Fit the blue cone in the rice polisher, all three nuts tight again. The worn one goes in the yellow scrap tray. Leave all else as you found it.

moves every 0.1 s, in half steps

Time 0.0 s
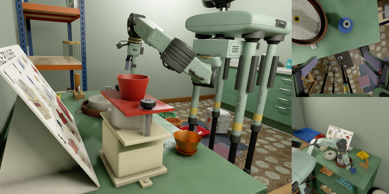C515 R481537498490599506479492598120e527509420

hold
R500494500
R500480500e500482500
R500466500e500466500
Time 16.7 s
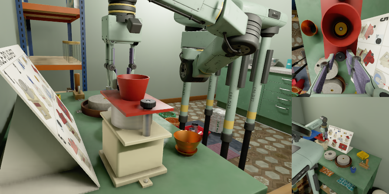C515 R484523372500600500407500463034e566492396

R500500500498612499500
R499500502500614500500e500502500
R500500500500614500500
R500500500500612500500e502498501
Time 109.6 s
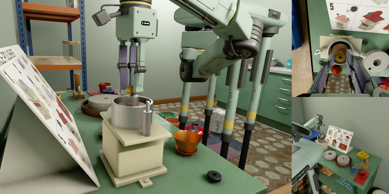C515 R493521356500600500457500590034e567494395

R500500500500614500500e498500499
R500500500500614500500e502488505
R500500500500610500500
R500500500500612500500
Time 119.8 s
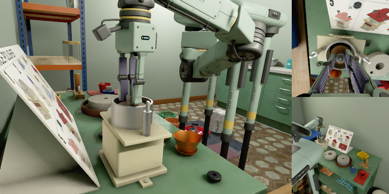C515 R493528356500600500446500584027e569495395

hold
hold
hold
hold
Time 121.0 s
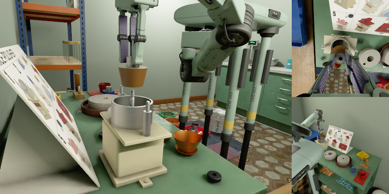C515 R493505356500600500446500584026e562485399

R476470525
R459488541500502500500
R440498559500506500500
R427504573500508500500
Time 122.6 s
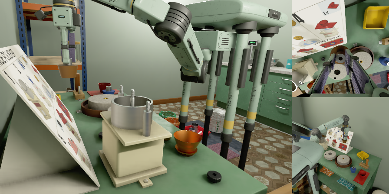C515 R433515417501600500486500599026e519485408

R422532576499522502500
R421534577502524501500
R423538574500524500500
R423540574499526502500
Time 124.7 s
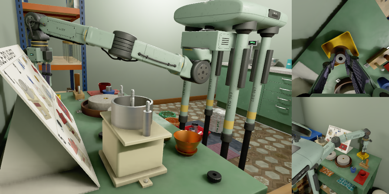C515 R389547459500600500531500595026e477503443

R499542502
R500534500
R501520498
R500514500
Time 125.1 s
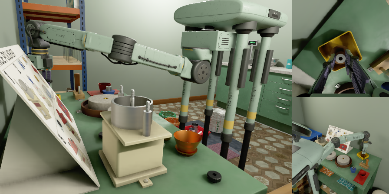C515 R389554459500600500531500595026e477506441

R500508500500500500524
R500504500
hold
hold
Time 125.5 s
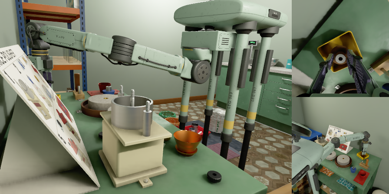C515 R389555459500600500531500595043e477507440

hold
hold
hold
hold
R500482500
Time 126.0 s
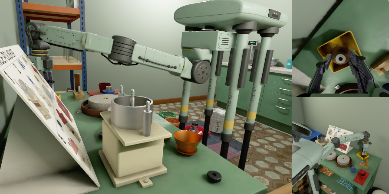C515 R389554459500600500531500595050e477507440

R502466501
R516456503500504500500
R536458502500510500490
R560458502500522500500
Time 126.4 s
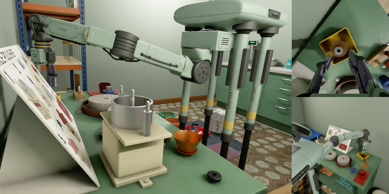C515 R394546459499600500535500594046e479503438

R583458505500532500500
R598468516501540498500
R599478527501544498500
R599488538501544498500
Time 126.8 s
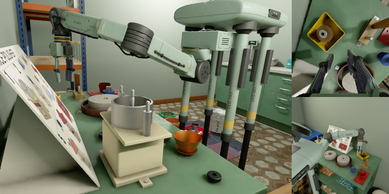C515 R414540463499600500561501579040e491498423

R598492546501542498500
R594498555502542496500
R586502563502540496500
R580504571501538498500
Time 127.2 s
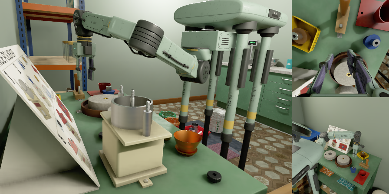C515 R433539475499600500581501558040e499496416

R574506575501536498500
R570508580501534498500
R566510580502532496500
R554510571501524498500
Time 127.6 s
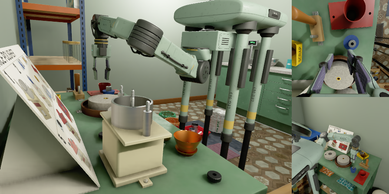C515 R447541491499600500593501537040e498496417

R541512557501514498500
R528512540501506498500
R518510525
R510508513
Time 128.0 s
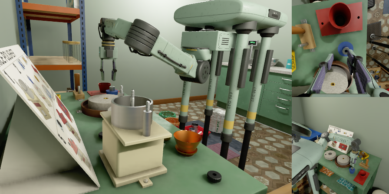C515 R453543498500600500594500534040e495495420

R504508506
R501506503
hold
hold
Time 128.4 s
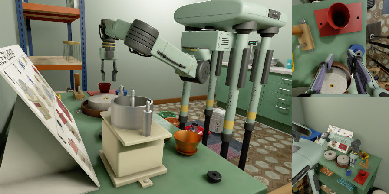C515 R453544499500600500594500534040e495496420

hold
hold
hold
R514500504500506500500
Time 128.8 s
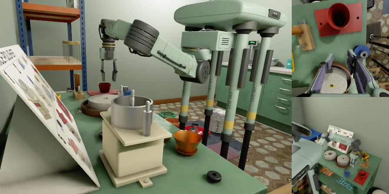C515 R453544499500600500594500533040e495496420

R530500511500510500500
R543500516500516500500
R548502516500522500500
R548506514500522500500
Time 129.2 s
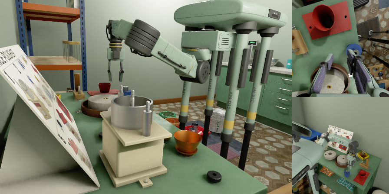C515 R462544502500600500598500521040e496496419

R542508509500518500500
R531510504501514498500
R519510502501508498500
R508510501
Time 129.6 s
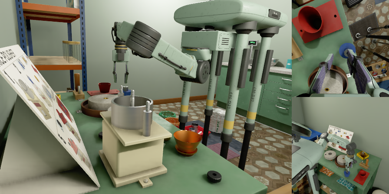C515 R468546503500600500599500512040e496497418

R504508502500502500500
hold
hold
hold
R514498502500508500500
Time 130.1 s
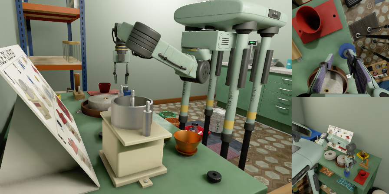C515 R468547503500600500599500512040e496498418

R529494504500514500500
R531494504500516500500
R524498506500514500500
R514504504
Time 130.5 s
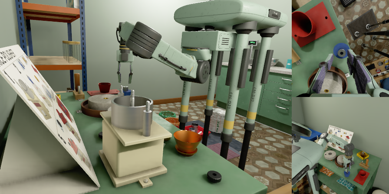C515 R474546504499600500600500502040e497498417

R506506502500504500500
hold
R500502500
hold
hold
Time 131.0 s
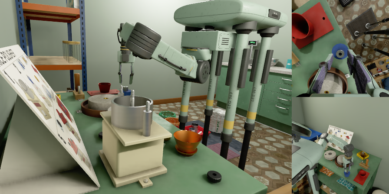C515 R474547504499600500600501500040e497498417

R500518500
R498532499
R498536499
R500528500
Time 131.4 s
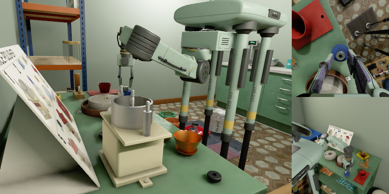C515 R474552504500600500600500500040e496500417

R502520501
R500512500
hold
hold
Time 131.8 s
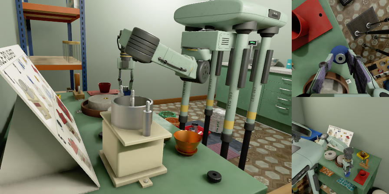C515 R474555504500600500600500500040e496502417

R500500500500500500476
hold
hold
hold
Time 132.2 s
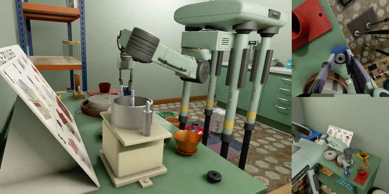C515 R474555504500600500600500500027e496502417

hold
hold
hold
hold
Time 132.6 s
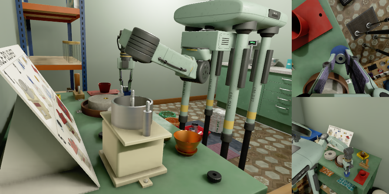C515 R474555504500600500600500500026e496502417

hold
hold
R501480498
R502460494
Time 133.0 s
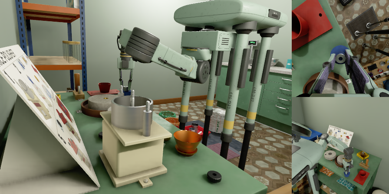C515 R474554504500600500600500500026e496501417

R507442473500494500500
R511434448500486500500
R516434426500474500500e566488452
R519438415501462498500
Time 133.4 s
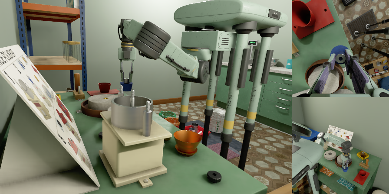C515 R477541495499600501600501510026e505498410

R522444407499452497500
R523448405498446499500
R522452403498444499500
R521452400498444499500
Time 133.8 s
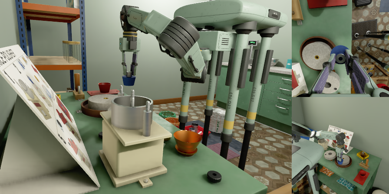C515 R481530475500600501589500545026e526495400

R519456399498444499500
R517458399498444499500
R516460396500444500500
R513464397500446500500e603470503
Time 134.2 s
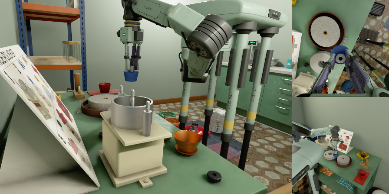C515 R485522454500600501565500576026e546494395

R512466394498446499500e600464510
R513468393498446499500e582476511
R509472393498446499500
R506476389500444500500
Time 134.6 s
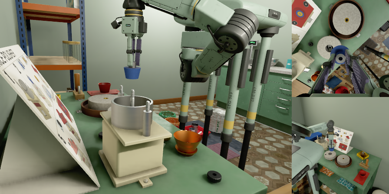C515 R487515432500600501530499595026e563489397

R508476390497446501500
R509478393497448501500
R508480390498448499500
R507482392500448500500
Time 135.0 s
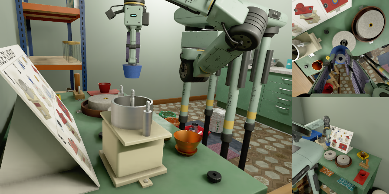C515 R489511408500600501492499600026e571487399

R507484392498448499500
R507484392497448501500
R508486388497448501500
R508488390498452499500
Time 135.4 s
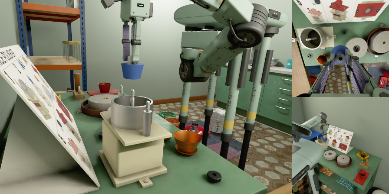C515 R491508386500600501456499590026e571485401

R508488390498456499500
R508490395498466499500
R507496407497478501500
R505498422497486501500
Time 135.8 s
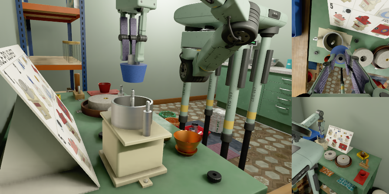C515 R493506364500600501434499575026e566484400

R501502446
R501504468
R498508484
R498508495
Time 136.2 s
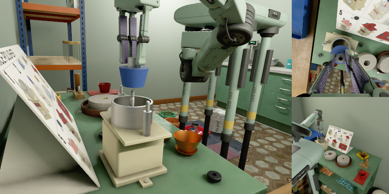C515 R493507356500600500432500574026e562485399

hold
hold
hold
R499508502
R499516502
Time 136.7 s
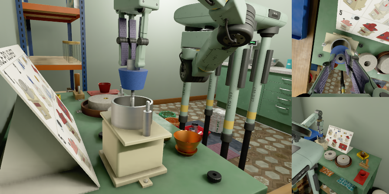C515 R493508356500600500432500574026e563485399

R500518500
R500516500
R500516500
R500520500
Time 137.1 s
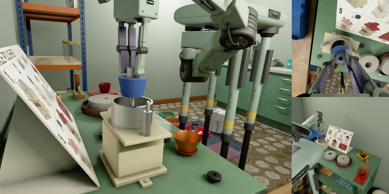C515 R493512356500600500432500574026e565487398

R500530500
R500540500
R500546500
R500548500
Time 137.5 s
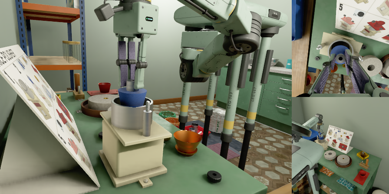C515 R493520356500600500432500574026e567491397

R500538500
R500526500
R500516500
R500510500500500500512
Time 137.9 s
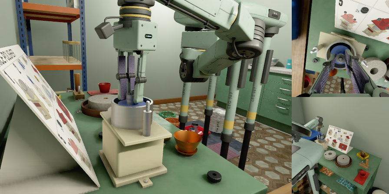C515 R493527355500600500432500574026e569494396

R500506500
hold
hold
hold
hold
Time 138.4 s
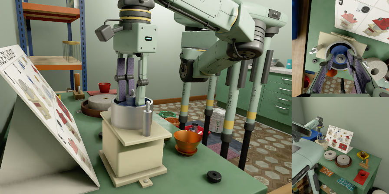C515 R493528355500600500432500574038e570494396

R500482500
R499462502
R502448505
R505450509
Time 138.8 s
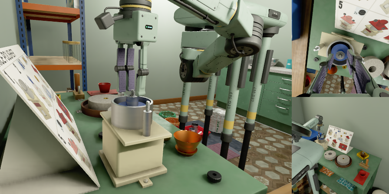C515 R493521356500600500432500574039e568491397

R514466517500498500500
R523488532
R537512551500494500500
R543532562500490500500
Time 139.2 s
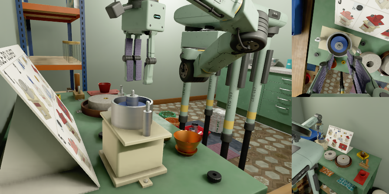C515 R498518362500600499431500572039e575489399

R548550566501488498500
R550562567503484499500
R549568564502482501500
R548572562502480501500
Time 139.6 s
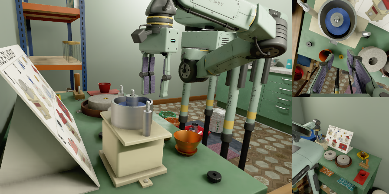C515 R508530376500600499424501564039e591493403

R543576557502478501500
R539580551503478499500
R529574539503480499500
R518562523502484501500e528532505
